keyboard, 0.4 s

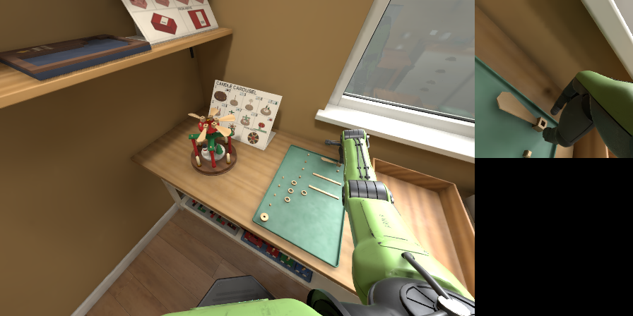R 525 587 537, 20 97 -13, 54 0 84, 13, tips 15 27 124, 15 66 125, 7 44 75, -10 41 66. Base. Camera 642, 0 73 68, 100 0 0

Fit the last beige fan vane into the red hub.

> d2 f28 w2 q2
